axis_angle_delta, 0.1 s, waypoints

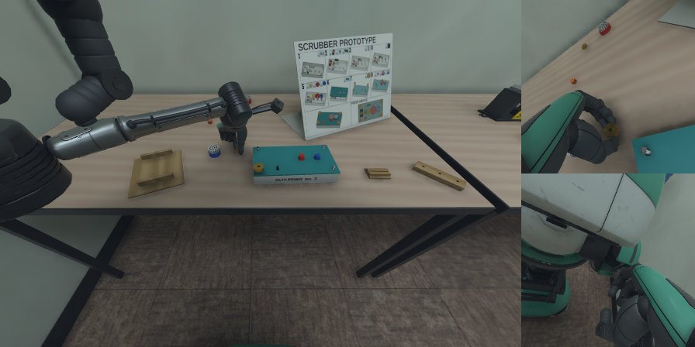R 318 106 314, -1 0 -100, -91 41 1, 10, tips 18 29 106, 17 65 108, 6 43 74, -10 40 66, -22 39 60. L 696 69 15, -1 0 -100, -95 -30 1, 19, tips 16 -32 123, 24 -66 125, 7 -66 125, -10 -41 57, -22 -41 52. Base. Head 0 26. Camera 245 0 368, 69 0 -72, 0 -100 0

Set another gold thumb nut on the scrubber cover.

right position: 0.1 0.1 0.0; rotation: -0.45 0.88 0.13 0.2; gripper: 0.9; thumb: 0.0 0.0 0.0; index: 0.0 0.0 0.0; middle: 0.0 0.0 -0.1; ring: 0.0 0.0 0.0; little: 0.0 0.0 0.0
left position: 0.1 0.0 0.1; gripper: 0.4; thumb: 0.1 -0.8 -0.2; index: -0.1 0.4 -0.1; middle: -0.1 0.5 -0.1; ring: -0.1 0.0 -0.1; little: 0.0 0.0 0.0
base: 0.0 0.0 0.0
head: 0.5 0.5
